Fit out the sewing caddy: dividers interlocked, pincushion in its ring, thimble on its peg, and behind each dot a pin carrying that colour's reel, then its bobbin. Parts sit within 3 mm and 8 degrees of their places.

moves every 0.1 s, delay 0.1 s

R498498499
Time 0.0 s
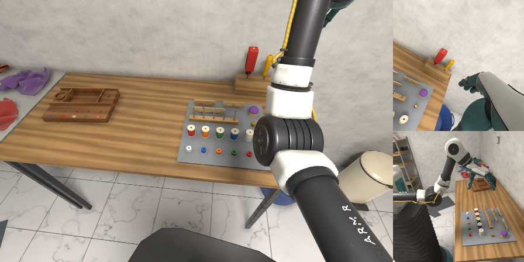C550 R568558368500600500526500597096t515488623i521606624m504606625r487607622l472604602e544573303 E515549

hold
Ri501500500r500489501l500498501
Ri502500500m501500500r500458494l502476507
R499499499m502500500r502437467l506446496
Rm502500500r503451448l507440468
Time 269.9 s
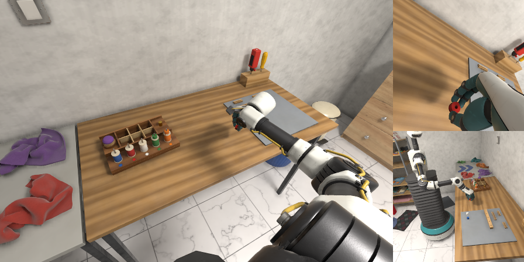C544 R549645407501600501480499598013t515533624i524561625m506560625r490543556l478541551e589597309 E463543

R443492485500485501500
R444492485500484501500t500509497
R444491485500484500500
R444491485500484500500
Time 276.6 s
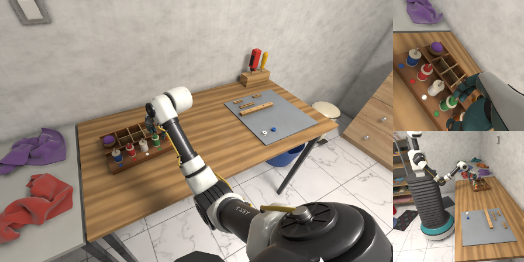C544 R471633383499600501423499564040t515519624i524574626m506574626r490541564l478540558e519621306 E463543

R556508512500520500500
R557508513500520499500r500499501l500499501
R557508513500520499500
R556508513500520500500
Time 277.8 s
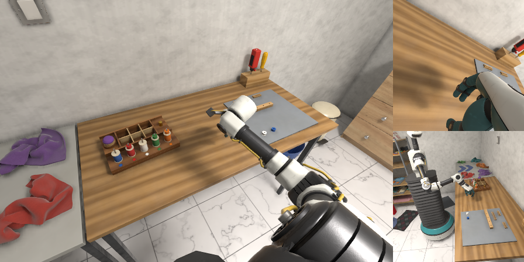C544 R540645401500600500498500600040t515519624i524574626m506574626r490540566l478539560e579610306 E463543

R556507513501520499500
R556507513500520499500
R556508513500520500500
R555509513500520500500
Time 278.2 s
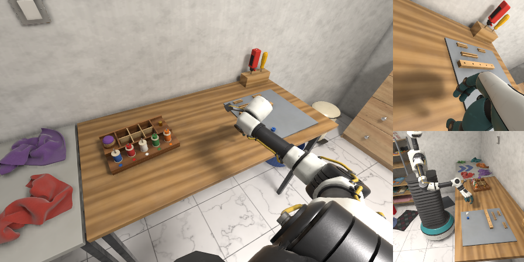C544 R563649407500600500526500596040t515519624i524574626m506574626r490540566l478539560e587602307 E463543

R550508511500518500500
R544506510500516499500
R533505507500512499500
R523505504500508499500
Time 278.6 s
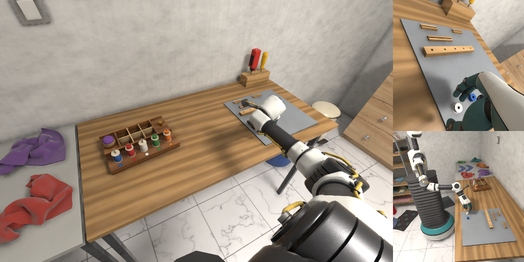C544 R583652412500600500549501587040t515519624i524574626m506574626r490540566l478539560e586600309 E463543

R511502502501504499500
hold
hold
R499498498500500500500
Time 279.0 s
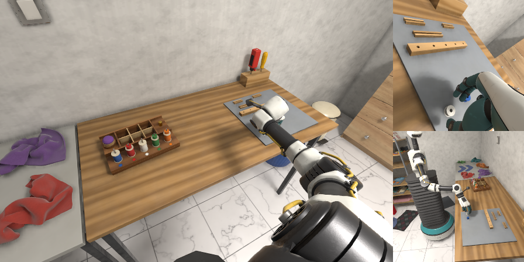C544 R588654413500600500554500584040t515519624i524574626m506574626r490540566l478539560e584601311 E463543

hold
hold
R500503498t500504501i500494500m500494500
R500509497
R500511497t500505500i500494499m500494499
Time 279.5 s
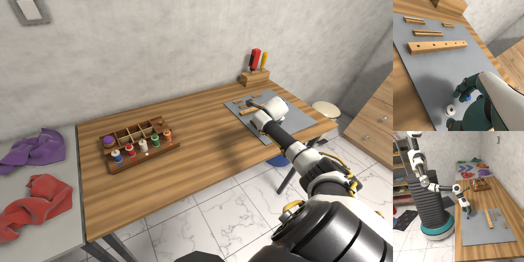C544 R588655413500600500554500584035t515521625i524571626m506571626r490540566l478539560e584601311 E463543

R499508499t500506500i500494500m500494500
R499503499t500506500i500495500m500494500
Rt500505500i500495500m500495500
Rt500506500i500494500m500494500
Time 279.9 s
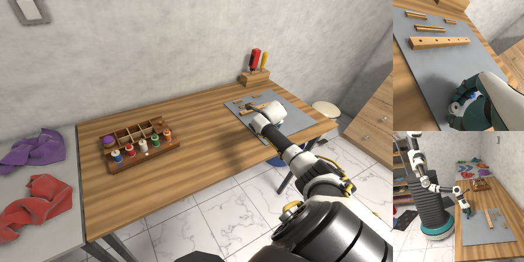C544 R588659413500600500554500584021t515528625i524564626m506563626r490540566l478539560e582603310 E463543

Rt500505500i500495500m500494500
Ri500494500m500494500
Rt500505499i499498499m500499499
Rt501510497i499497499m500498498r500501498l501501498
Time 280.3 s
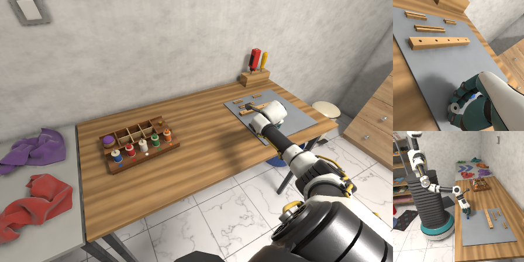C544 R588659413500600500554500584014t515530625i525559626m506558626r490540566l478539560e582603310 E463543

Rt502514495i499496498m500496497r500500497
Ri499494498r500500497l501501497
R499494499i498493497m500494497r500500497
R499487499t501510497r500500497l500500498
